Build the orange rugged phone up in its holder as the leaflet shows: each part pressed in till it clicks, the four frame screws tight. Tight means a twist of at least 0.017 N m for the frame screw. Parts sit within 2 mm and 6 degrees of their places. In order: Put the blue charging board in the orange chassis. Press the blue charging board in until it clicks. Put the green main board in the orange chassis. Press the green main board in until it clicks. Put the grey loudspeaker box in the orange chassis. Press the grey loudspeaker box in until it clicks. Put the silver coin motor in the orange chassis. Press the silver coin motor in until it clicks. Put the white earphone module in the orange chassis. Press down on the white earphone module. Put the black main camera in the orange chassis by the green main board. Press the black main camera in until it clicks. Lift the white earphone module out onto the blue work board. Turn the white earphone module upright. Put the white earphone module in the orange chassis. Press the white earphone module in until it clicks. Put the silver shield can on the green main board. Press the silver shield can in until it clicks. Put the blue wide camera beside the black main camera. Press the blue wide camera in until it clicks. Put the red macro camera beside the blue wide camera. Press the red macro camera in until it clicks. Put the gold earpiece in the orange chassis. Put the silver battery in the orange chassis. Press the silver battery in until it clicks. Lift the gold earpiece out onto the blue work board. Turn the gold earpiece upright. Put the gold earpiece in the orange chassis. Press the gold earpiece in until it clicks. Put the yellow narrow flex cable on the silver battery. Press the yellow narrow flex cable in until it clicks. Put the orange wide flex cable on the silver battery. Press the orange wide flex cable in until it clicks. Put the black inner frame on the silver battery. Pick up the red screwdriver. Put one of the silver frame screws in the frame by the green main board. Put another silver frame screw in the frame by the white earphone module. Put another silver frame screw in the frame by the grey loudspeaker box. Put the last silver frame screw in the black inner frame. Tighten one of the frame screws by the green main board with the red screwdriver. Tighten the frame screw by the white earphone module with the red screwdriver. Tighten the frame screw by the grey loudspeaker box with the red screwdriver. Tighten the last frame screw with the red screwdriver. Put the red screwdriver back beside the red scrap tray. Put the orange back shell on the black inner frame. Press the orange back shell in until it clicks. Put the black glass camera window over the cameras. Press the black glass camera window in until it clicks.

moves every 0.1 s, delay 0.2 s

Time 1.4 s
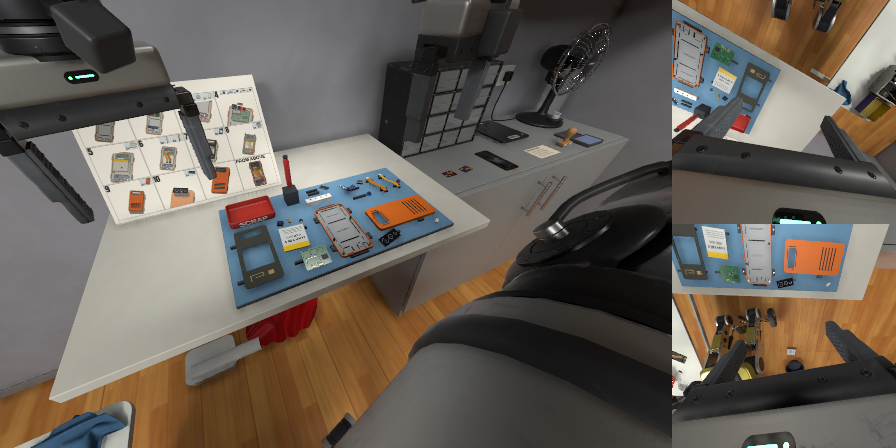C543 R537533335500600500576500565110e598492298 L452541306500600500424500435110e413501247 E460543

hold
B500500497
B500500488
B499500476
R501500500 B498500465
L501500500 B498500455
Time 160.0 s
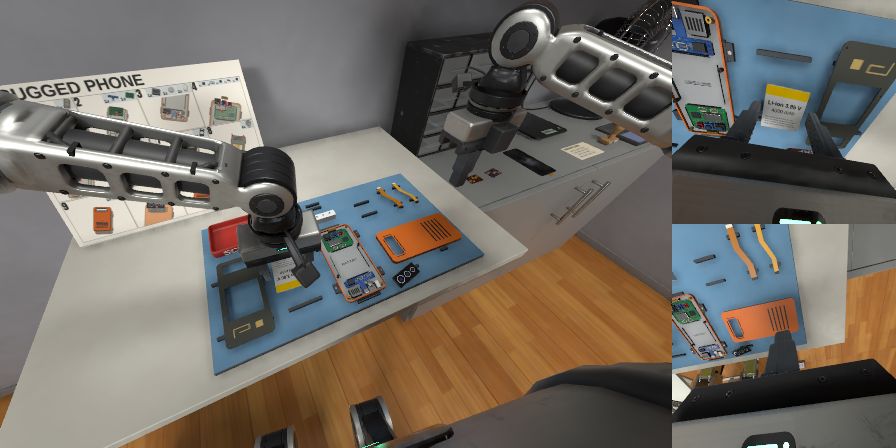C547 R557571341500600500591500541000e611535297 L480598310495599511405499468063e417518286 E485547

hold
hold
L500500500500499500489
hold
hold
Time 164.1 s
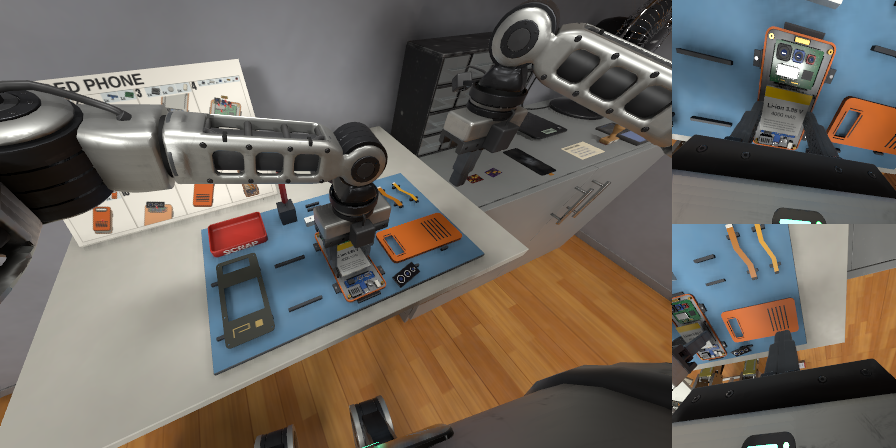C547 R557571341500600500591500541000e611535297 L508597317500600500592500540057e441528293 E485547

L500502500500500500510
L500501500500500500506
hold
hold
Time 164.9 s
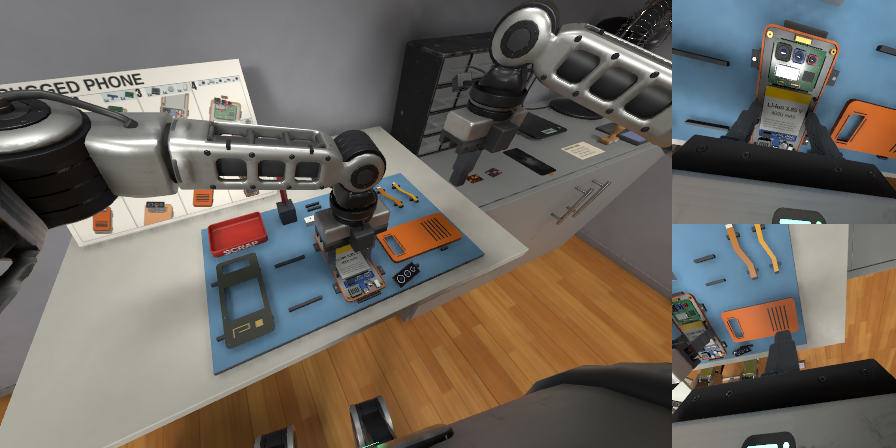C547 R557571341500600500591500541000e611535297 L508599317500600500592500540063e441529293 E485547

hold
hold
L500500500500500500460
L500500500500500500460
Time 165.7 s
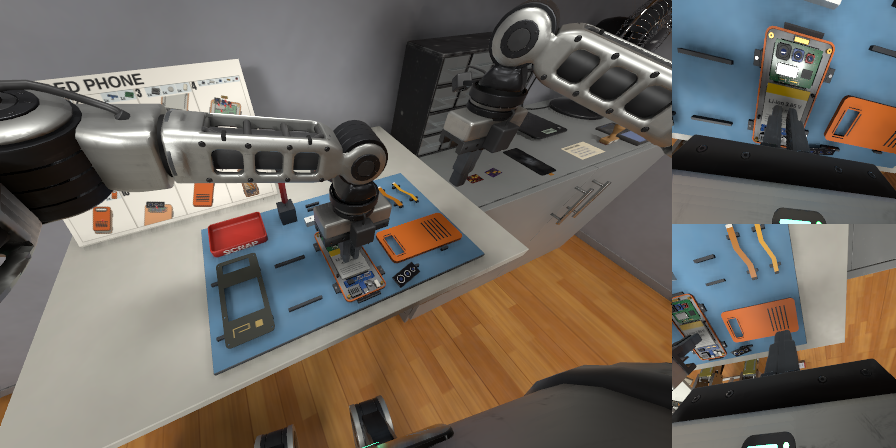C547 R557571341500600500591500541000e611535297 L508596317500600500592500540000e441527293 E485547

L500501500
L500505500
L500509500
L500509500
L500508500
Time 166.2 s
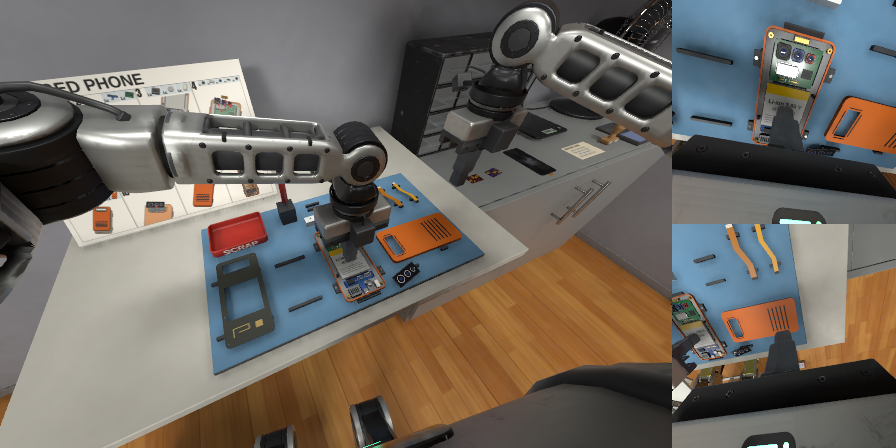C547 R557571341500600500591500541000e611535297 L508597317500600500592500540000e441528293 E485547

L500511500
L500514500
L500514500
hold
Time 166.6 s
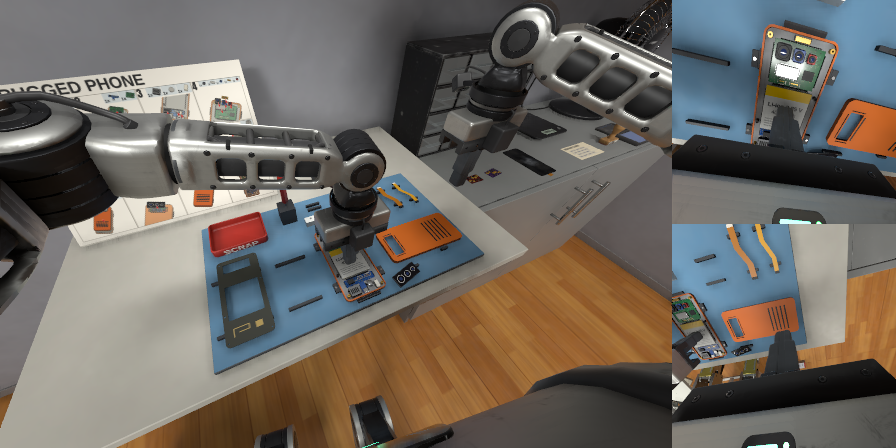C547 R557571341500600500591500541000e611535297 L508599317500600500591500540000e442529294 E485547

hold
hold
Re500500500 L500500500e500496500
L499487501500500500523e500488500
L496478509
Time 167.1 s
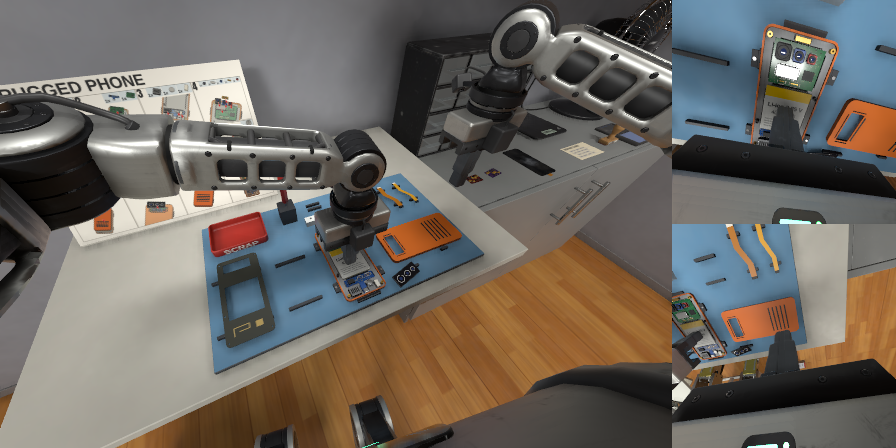C547 R557571341500600500591500541000e611535297 L508599317500600500591500540000e442529294 E485547

L492478518
L487487530
L483495539
L485504533
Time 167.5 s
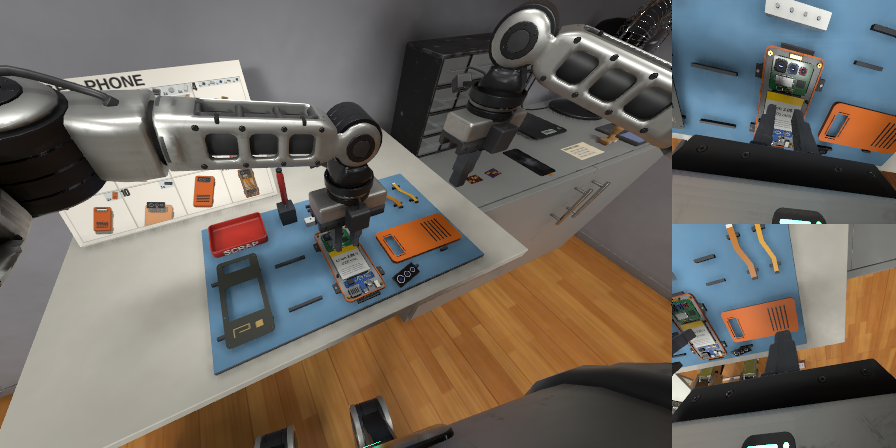C547 R557571341500600500591500541000e611536297 L506591323500600500591500540023e441525293 E485547

L490510522
L495508511
hold
hold
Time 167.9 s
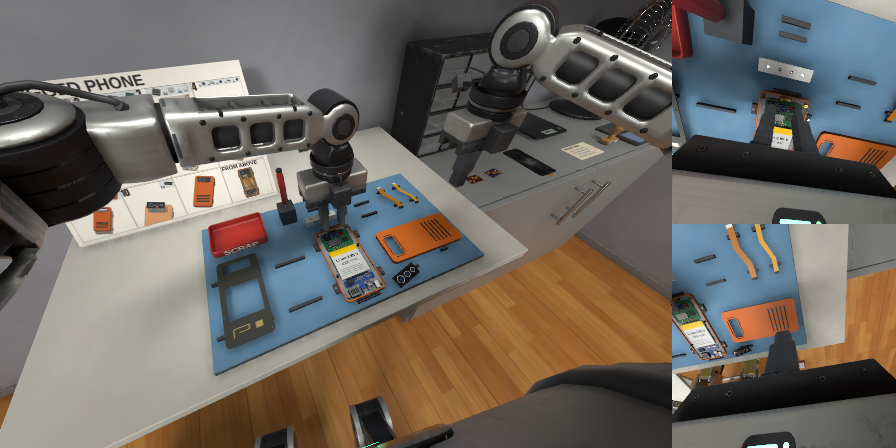C547 R557571341500600500591500541000e611535297 L500593335500600500591500540023e442528293 E485547

hold
hold
hold
L499503503
L497507506
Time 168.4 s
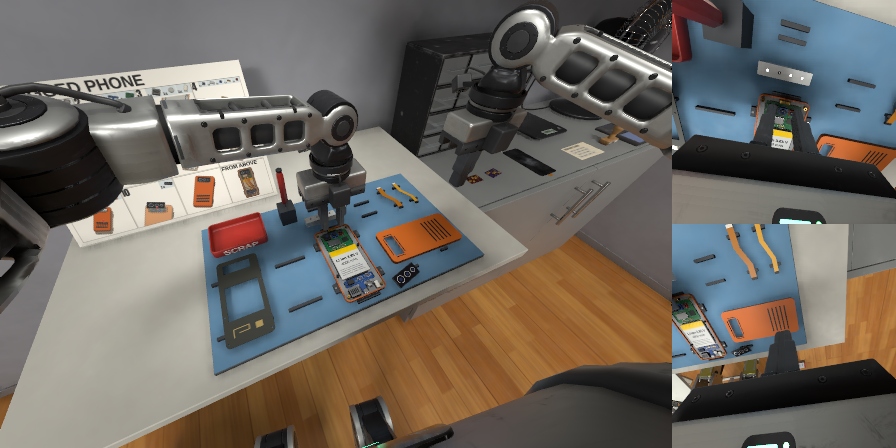C547 R557571341500600500591500541000e611535297 L500594335500600500591500540023e442529293 E485547

L497508506
L498507505
L499507503
L500507501
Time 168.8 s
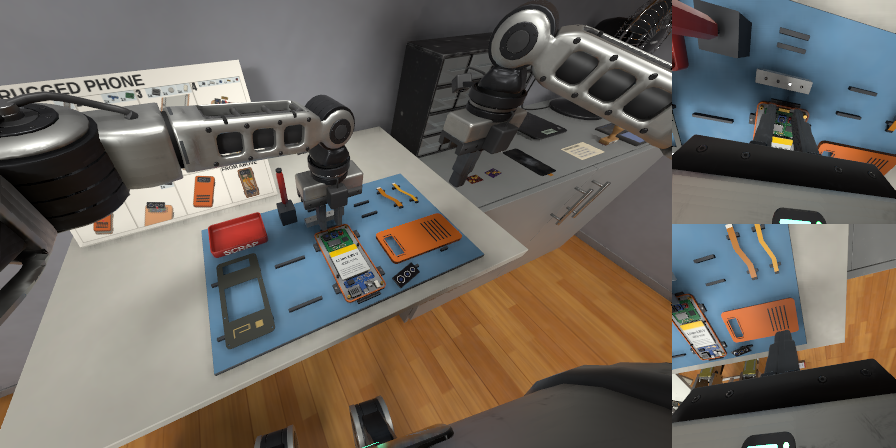C547 R557571341500600500591500541000e611535297 L499596337500600500591500540023e442530293 E485547

L500506500
L500504500
L500503500
hold
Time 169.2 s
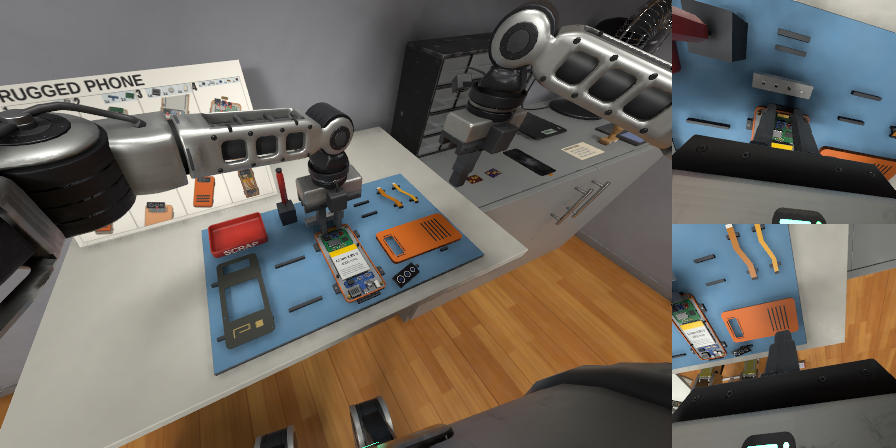C547 R557571341500600500591500541000e611535297 L499599338500600500591500540023e443532293 E485547

hold
L499500500500500500495
hold
hold
hold
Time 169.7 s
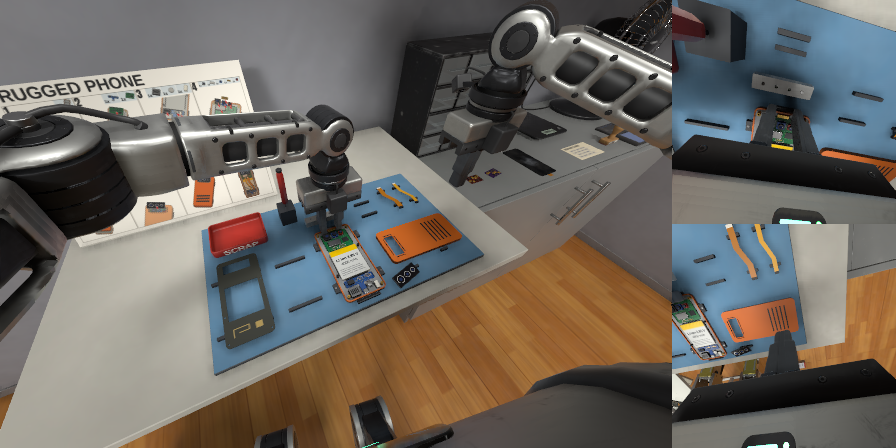C547 R557571341500600500591500541000e611535297 L499599338500600500591500540023e443532293 E485547

L500500500500500500497
hold
L500500500500500500497
hold
